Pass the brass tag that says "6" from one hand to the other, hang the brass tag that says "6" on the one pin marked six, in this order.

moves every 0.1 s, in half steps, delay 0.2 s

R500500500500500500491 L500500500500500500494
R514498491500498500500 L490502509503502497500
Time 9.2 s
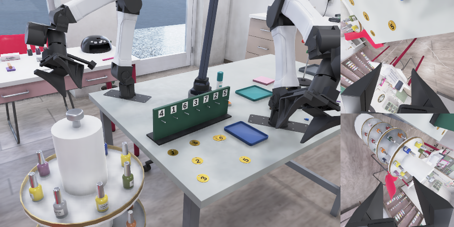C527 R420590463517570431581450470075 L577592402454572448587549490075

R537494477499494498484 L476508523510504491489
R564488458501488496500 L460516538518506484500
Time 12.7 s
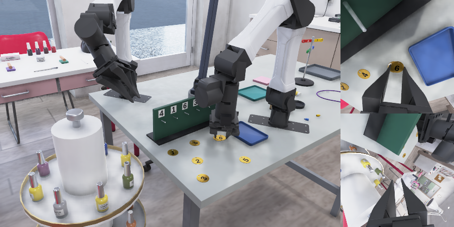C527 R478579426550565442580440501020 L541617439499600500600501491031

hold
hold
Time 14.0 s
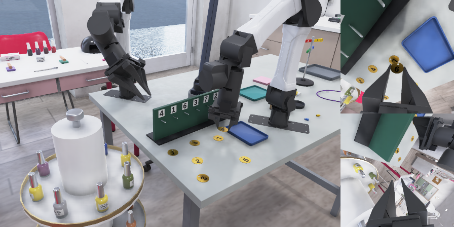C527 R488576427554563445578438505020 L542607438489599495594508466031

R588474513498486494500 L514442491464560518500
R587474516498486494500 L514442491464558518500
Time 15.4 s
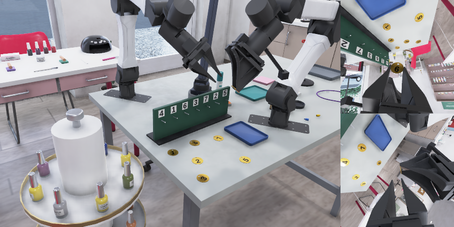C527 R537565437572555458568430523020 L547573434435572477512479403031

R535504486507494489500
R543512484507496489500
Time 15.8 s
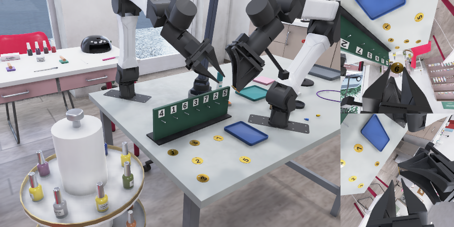C527 R540565435574554460565427523020 L547573434435572476512479403031

R516504497
hold
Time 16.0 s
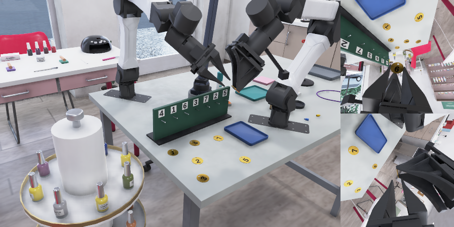C527 R545568434576553462563426522020 L547573434435572476512479403031

hold
R504506499
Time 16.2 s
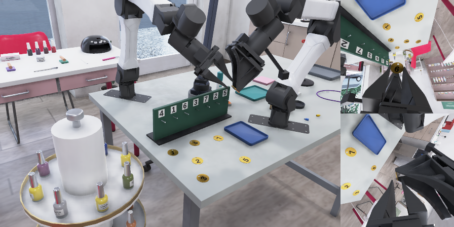C527 R545568434576553463563425522020 L547573434435572476512479403031

R506512500499500498495
R509516501
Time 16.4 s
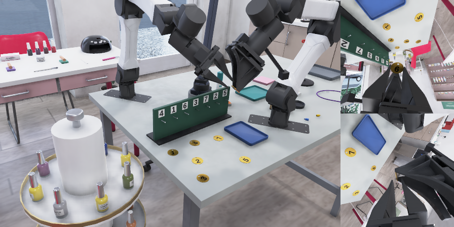C527 R546568434576553463562425522020 L547573434435572476512479403031

R509516501
hold
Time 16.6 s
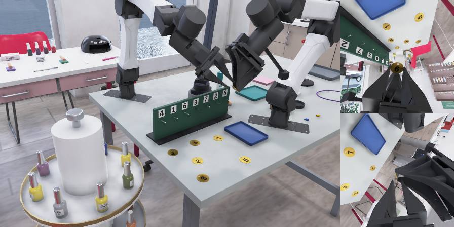C527 R546569434577552462562425522015 L547573434435572476512479403031

hold
R502504499501502502485
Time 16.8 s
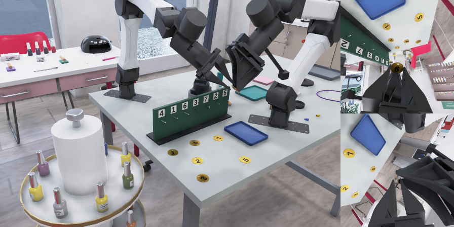C527 R547570434577552462562425522015 L547573434435572476512479403031

hold
hold
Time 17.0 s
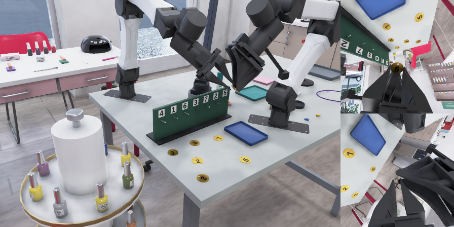C527 R547569434577552462562425522000 L547573434435572476512479403031

R500506500
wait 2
L500498500500500500515
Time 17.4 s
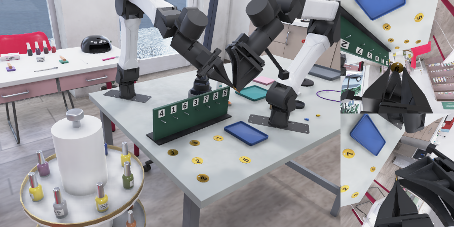C527 R547569434577552462562425522000 L547573434435572476512479403031

hold
hold
hold
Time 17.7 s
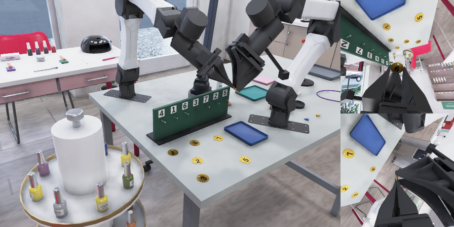C527 R547569434577552462562425522000 L547573434435572477511479403035

R494502500 L500496500
R485494501 L503496501
R476486504503500501500 L506498498
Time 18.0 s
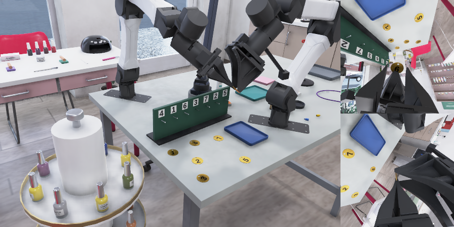C527 R547569434577552462562425522000 L547573434435572477511479403046

R465478503503502501500 L511498496502498499500
R460484499510508505500 L508504485510498497500
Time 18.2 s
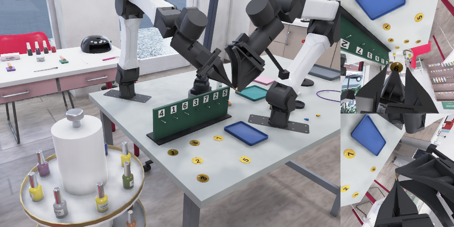C527 R546569434576553462563425521000 L547573434435573477511479403046

R457498497523516511500 L496516470523498494500
R453518497535524516500 L474530458537500496500
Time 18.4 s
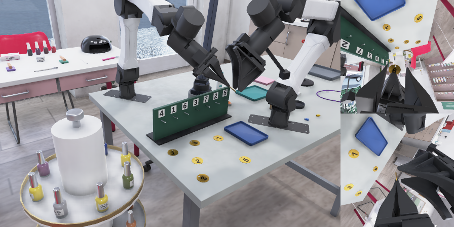C527 R543569434575554463563425520000 L548573434435573477512479403046

R450536495545530521500 L450538457549506501500
R444552495553534527500 L430552460559512502500
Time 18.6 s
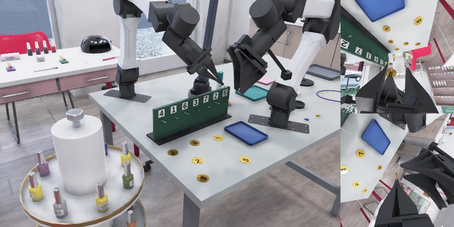C527 R537569434570562464568427508000 L547575430437576483512489401046

R442558496558538529500 L418556462563514505500
R441560498558540529500 L414560463563514507500
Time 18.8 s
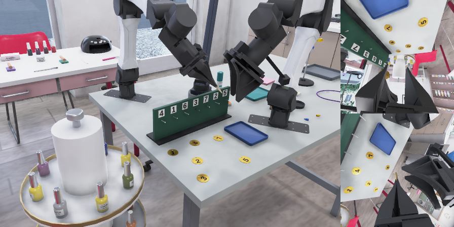C527 R534571434564569466572431494000 L543579427437578495511502401046

R441556498558540529500 L414564463558514504500
R443552500556538528500 L415568467553514502500
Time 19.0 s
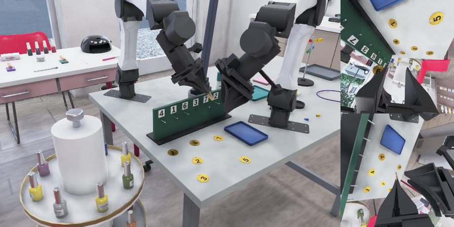C527 R528577434552581474577442472000 L535584423436575514505523403046

R447548498553536527500 L419570470546512500500
R454542500545530523500 L429566477539510498500
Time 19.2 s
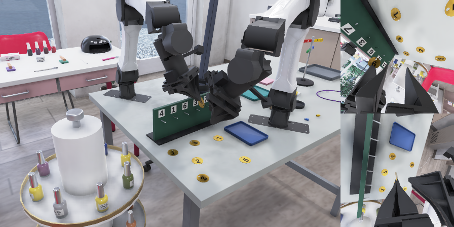C527 R521584434538592488576462448000 L524591418436568536498546411046

R464532499535524518500 L441554488531508498500
R477520499521516512500 L458538495521506499500
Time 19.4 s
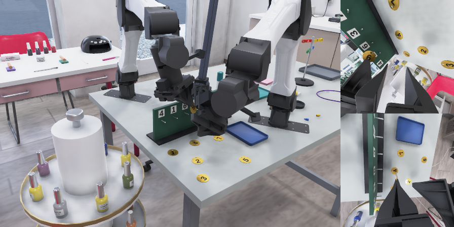C527 R517588434531595497573475437000 L518596416437563545496555417046

R489510497511508507500
hold
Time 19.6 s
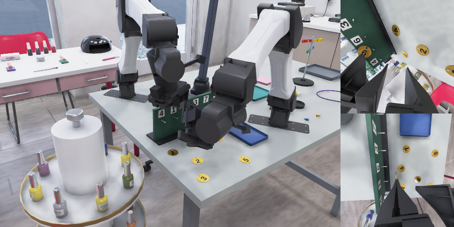C527 R513592434524597509568490427000 L511603414438557555494566425046

hold
R499502498500502500500
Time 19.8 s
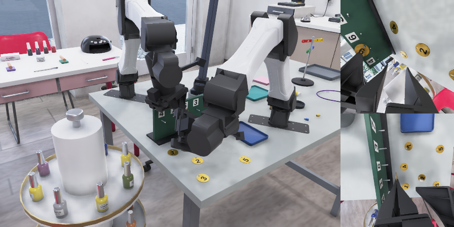C527 R512592434522597510567493426000 L510604414439555556493567426046

hold
hold
R511506515501500502500
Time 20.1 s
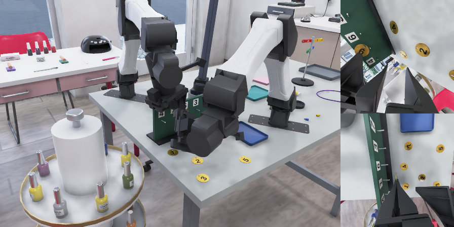C527 R512592434523597510566493426000 L510604414439556556493567426046

R523508530503500503500
R519510540506500504500
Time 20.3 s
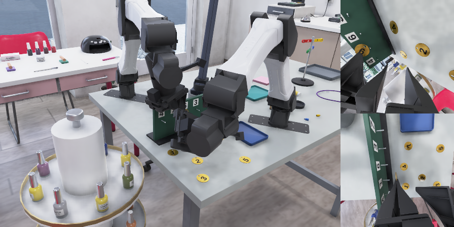C527 R512592434522597511566493426000 L510604414439556556493567426046

R512510538506500506500
R504506526
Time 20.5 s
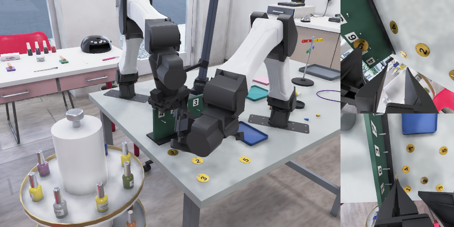C527 R515594438521597512567495426000 L510604414439556556493567426046

hold
R501496502
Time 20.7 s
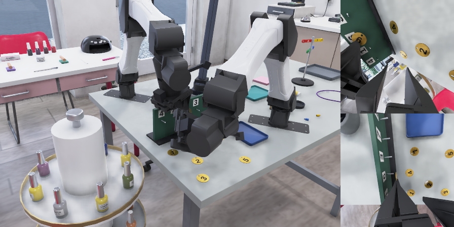C527 R516595442519597515567499425000 L510604414439556556493567426046

hold
hold
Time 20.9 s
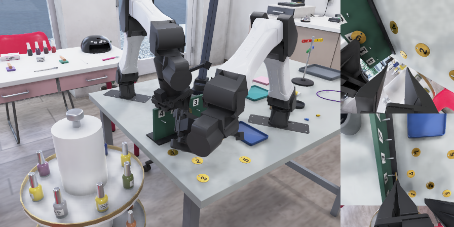C527 R516595442519597515567499426000 L510604414439556556493567426046

R499496503
R497496505
R494496506
R493496504
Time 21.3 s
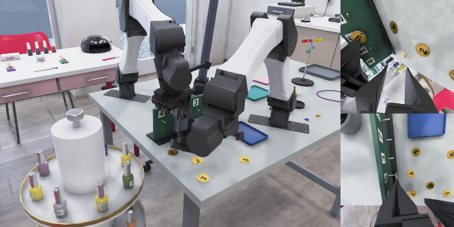C527 R515595442519597515567499425000 L510604414439556556493567426046

R494494506
R492492507500500500500
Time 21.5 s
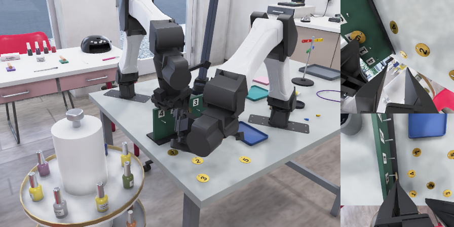C527 R515595443519597515567499425000 L510604414439556556493567426046

R493494504
R493496504
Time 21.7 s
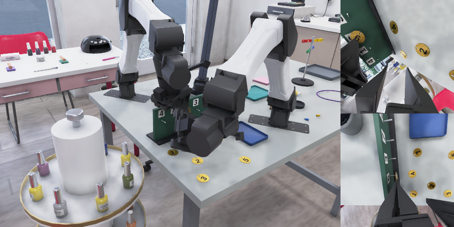C527 R514595443519597515567499425000 L510604414439556556493567426046

R492498507
R490498509
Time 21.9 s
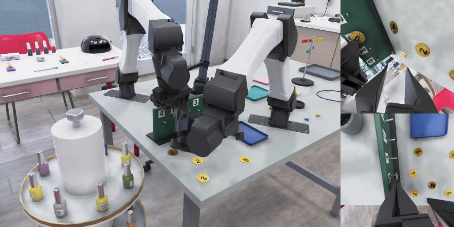C527 R514595444519597515567499425000 L510604414439556556493567426046

hold
R495498504
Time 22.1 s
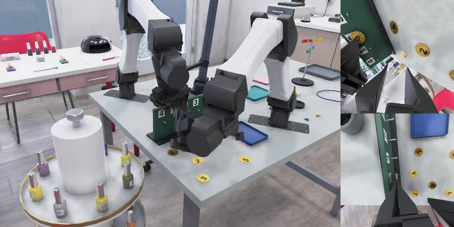C527 R514595444519597515567499425000 L510604414439556556493567426046

hold
hold
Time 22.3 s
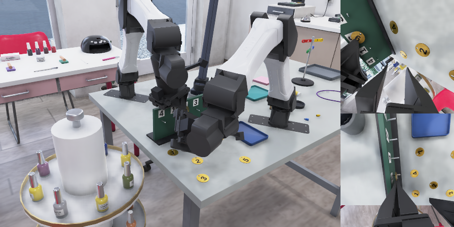C527 R513595445519597515567499425000 L510604414439556556493567426046

R499496498
R501498497498500501510
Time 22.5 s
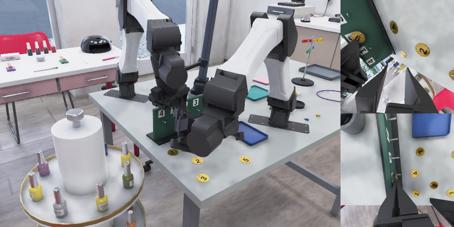C527 R513595445519597515567499425000 L510604414439556556493567426046

R501498496497500499509
hold
hold
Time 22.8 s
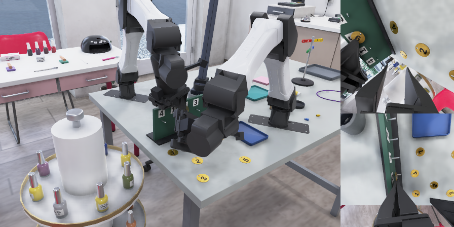C527 R513595445518597515567499426007 L510604414439556556493567426046

R501496502
R497488499
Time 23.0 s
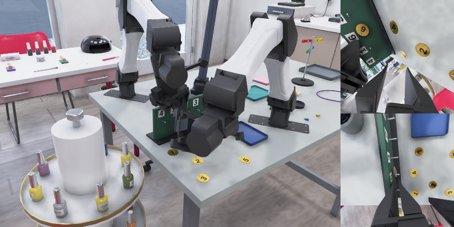C527 R513595444519597514566498425008 L510604414439556556493567426046

R494474496495500497500
R491448492489498493500
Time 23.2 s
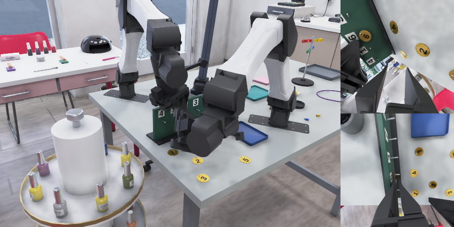C527 R513595444519597515566498425008 L510604414439556556493567426046

R486426490484500489506
R484424490477500482500
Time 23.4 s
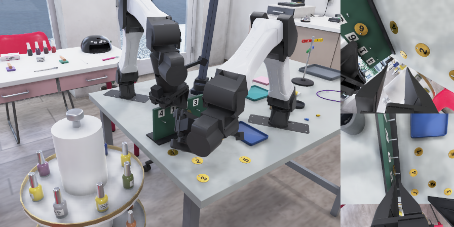C527 R513593444520597514567497425008 L510604414439556556493567426046

R485434501472500480531
R484442508472500478500
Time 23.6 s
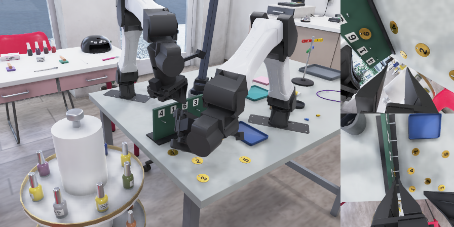C527 R512586443523597509566491426014 L510604414439556556493567426046

R484448508472500480500
R485456505477498480500
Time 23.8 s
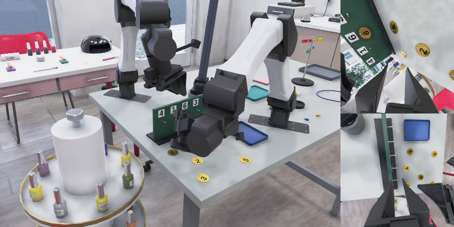C527 R510578443531595498565477428044 L510604414439556556493567426046

R491464505480498485500
R495478504489500491500
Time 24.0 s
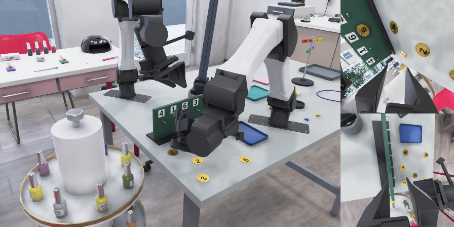C527 R508574443538592489563466430045 L510604414439556556493567426046

hold
hold
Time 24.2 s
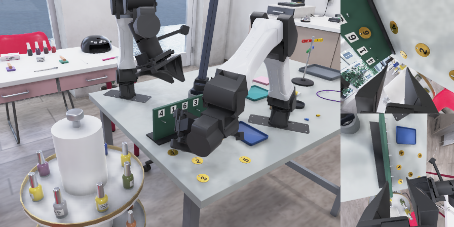C527 R507571443541590485562460432045 L510604414439556556493567426046

hold
hold
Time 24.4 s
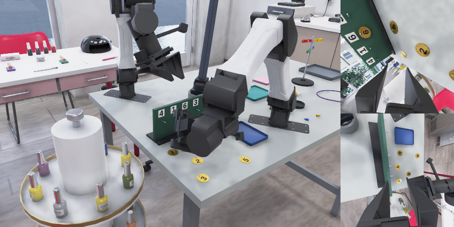C527 R507570443542589483561458433045 L510604414439556556493567426046

hold
hold
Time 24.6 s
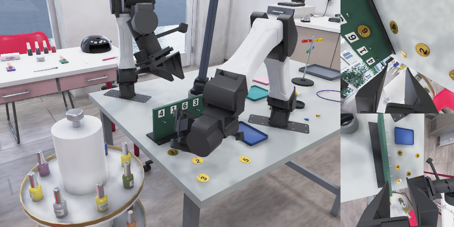C527 R507570444542589483561458433045 L510604414439556556493567426046

hold
hold
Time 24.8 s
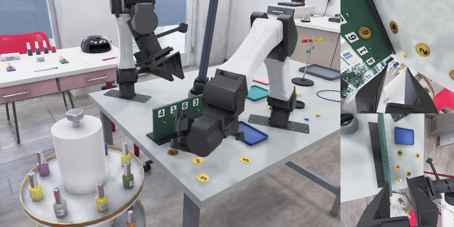C527 R507570444542589483561458433045 L510604414439556556493567426046

hold
hold
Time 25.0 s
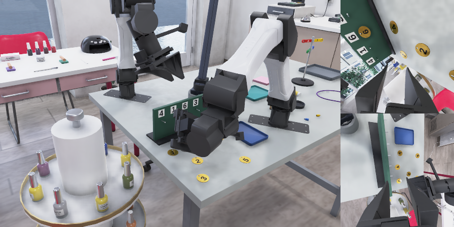C527 R507570444542589483561458433045 L510604414439556556493567426046

hold
hold
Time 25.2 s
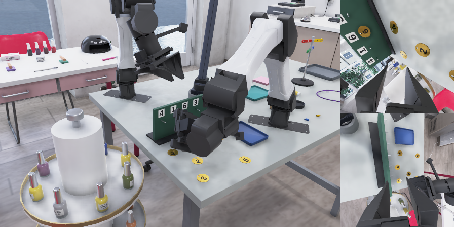C527 R507570444542589483561458433045 L510604414439556556493567426046

hold
hold
